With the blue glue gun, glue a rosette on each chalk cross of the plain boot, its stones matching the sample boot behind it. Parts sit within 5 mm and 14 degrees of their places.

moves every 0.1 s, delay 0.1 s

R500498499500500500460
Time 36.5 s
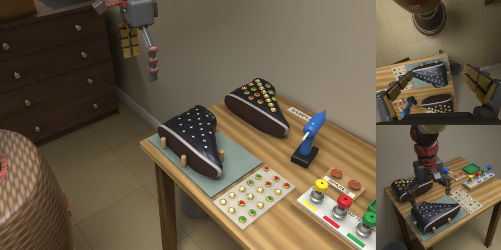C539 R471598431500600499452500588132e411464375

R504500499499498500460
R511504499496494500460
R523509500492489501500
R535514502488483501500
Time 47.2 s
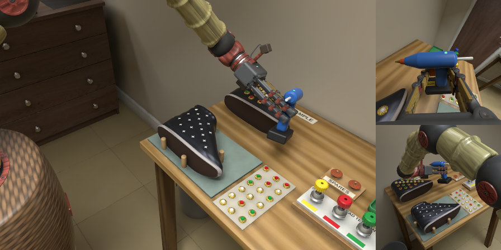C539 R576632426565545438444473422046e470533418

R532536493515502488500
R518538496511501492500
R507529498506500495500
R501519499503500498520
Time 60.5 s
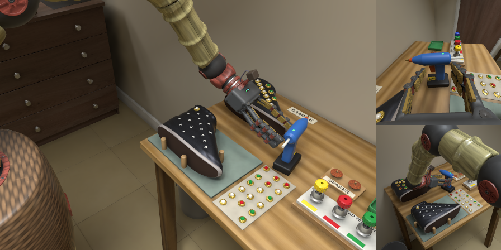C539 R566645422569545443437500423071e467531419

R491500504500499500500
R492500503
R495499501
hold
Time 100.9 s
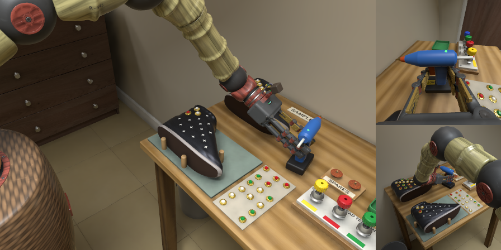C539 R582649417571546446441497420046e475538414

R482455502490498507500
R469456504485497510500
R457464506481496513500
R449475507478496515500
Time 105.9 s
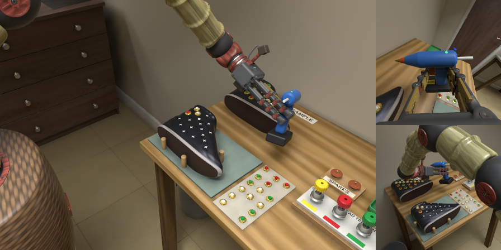C539 R574632425564544437444472422046e468531419

R540535498519503486500
R525541499514502489500
R511536500508501493500
R504524500504500497520
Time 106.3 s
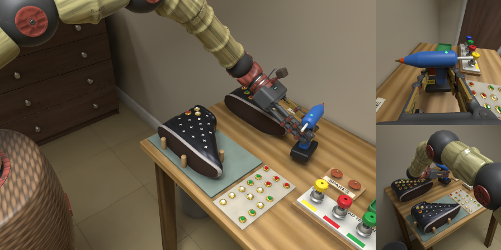C539 R587649425569545443437498422046e475547418

R500510500
hold
Re503505502
hold
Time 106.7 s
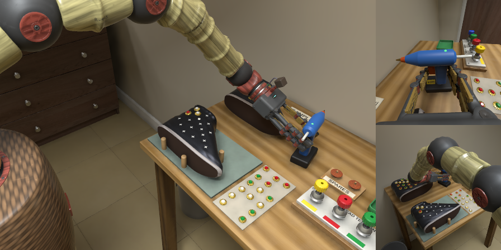C539 R587652425569545444437500422059e476549418

hold
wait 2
R499498498
hold
hold
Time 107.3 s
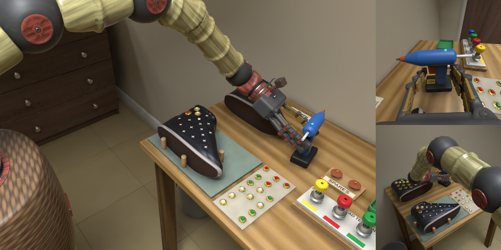C539 R587652425569546444438500422066e476549418

R493494504
R485489510
R476483516
R471481517501501501460
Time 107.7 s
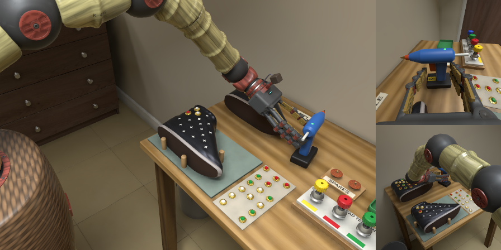C539 R582649429570545445438500422066e473544420

R470485508505502503460
R473493495509504506460
R474500478513507511500
R474505467517509515464
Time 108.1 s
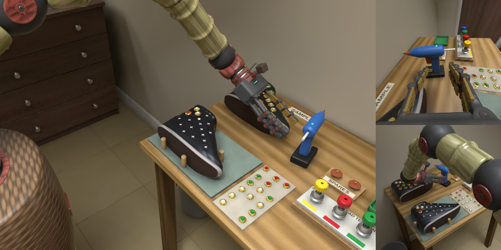C539 R569646429562558447433503425053e468530419

R471506462520510517500
R468507460521511518500
R467507459522511518500
R468507459523511519500
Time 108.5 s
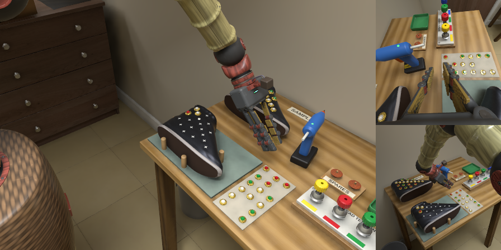C539 R555650413538584462422507438025e469512403

R468508460522511519500
R470510461522511518500
R473516465520510516500
R478520471517509514500
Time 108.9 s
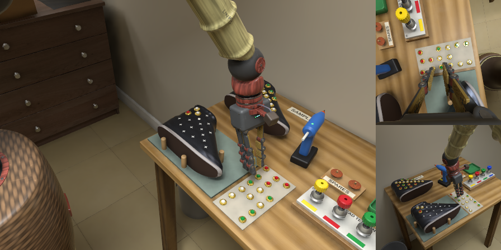C539 R542655397511599488412504453025e472504384

R485520480512506510500
R491516489507503506500
R495510496
R498504499501501501500
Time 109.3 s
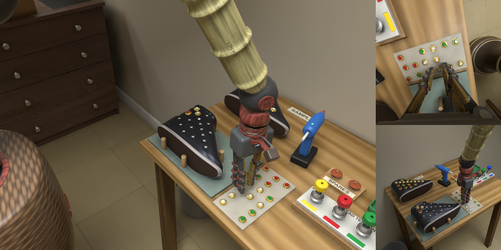C539 R537663391500600500409500458025e477508377

hold
hold
hold
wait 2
R498499501
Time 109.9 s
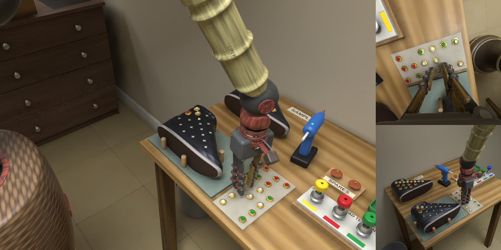C539 R537663391500600500409500459025e477509376

hold
hold
hold
R499502499
R499506499500500499500
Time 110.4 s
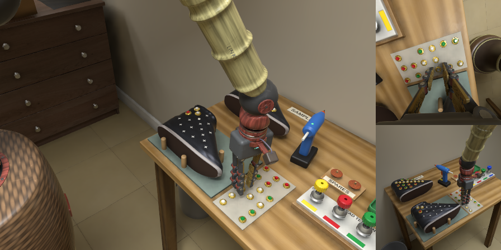C539 R537663392500600500409500459025e478509376

R499507499
R499504500500500500490
R499502500
hold
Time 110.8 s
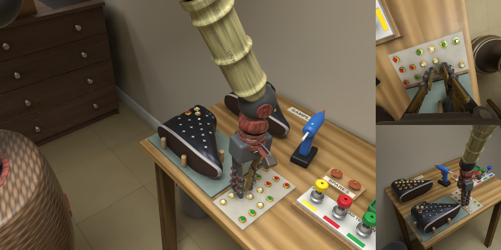C539 R537666392500600500409500459025e479511377

hold
hold
hold
hold
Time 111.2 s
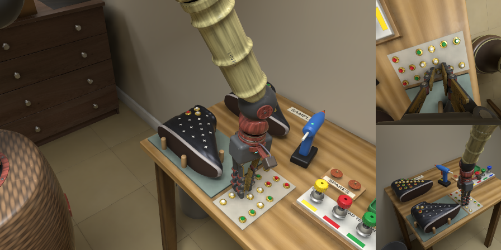C539 R537667392500600500409500459019e479511377

hold
R499489500
R499478500
R498463500500499500500
R497452502500498500500
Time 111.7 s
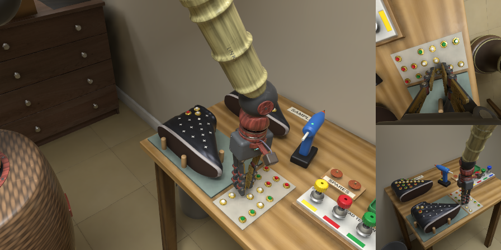C539 R537661392500600500409500459019e475505376

R494445510500498500500
R488447521500498500500
R481459535500497501500
R474473547500497501500
